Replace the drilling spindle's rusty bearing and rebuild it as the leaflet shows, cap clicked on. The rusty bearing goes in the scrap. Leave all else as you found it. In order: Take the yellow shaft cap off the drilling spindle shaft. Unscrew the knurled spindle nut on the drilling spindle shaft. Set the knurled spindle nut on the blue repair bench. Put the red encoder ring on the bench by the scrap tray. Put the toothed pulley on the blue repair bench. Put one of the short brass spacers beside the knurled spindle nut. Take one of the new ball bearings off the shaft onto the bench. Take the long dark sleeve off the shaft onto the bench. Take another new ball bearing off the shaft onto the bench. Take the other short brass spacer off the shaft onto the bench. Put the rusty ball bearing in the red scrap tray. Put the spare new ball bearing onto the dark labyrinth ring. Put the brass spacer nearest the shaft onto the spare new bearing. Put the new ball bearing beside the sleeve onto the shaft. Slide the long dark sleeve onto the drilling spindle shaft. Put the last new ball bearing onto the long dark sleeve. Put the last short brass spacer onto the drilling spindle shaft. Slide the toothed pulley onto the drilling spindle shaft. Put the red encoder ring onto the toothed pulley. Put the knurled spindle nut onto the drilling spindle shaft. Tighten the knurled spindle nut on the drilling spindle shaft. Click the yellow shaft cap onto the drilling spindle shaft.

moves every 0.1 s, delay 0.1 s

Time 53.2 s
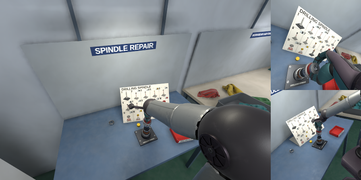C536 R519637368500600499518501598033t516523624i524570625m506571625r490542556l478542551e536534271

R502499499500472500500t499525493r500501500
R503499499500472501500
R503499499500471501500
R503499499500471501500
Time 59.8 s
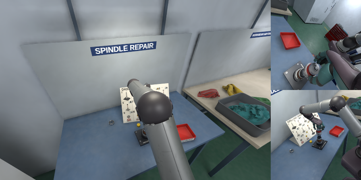C536 R520637367501600500568500427052t515513624i523580626m506580626r490540566l479540560e513553305

Rt500504500i500496500m500496500
R501499499500500501500t500505500i500495500m500494500
R501498499499501501500t500505500i500495500
Rt500505500i500495500m500494500
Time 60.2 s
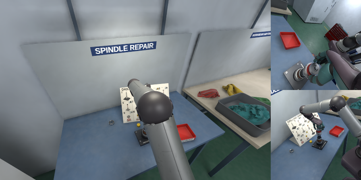C536 R520637367500600500567500426044t515517625i523576626m506576626r490540566l479540560e513553305

Rt500504500i500494500m500494500
Rt500504500i500494500m500494500
Rt500499500i500494500m500499500
Rt500507499i500497499m500496498
Rt501517496i499493498m500491497r500500497l500500498
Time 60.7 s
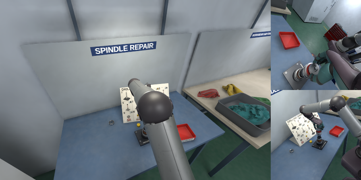C536 R520637367499600499567500426037t515519625i524570626m506572626r490540566l479540560e513553306

Rt502524494i499490497m500488496
Rt501518496i499492498m500491497r500500497l501500497
R501499499501490500500t501518496i499491498m499489497r500500497
R501499499501476500500r500500497l501501498
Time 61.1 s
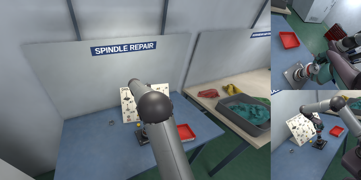C536 R520637367499600499567500426034t516522624i524570625m507571625r490540563l479540557e513554306

R501499499500460501500r500500497l500500498
R501499499500448500500
R501499500500441500500t500521495i499490498r500501497l500500498
R500498499500438500500t500519496i499491498m500491497l500501498
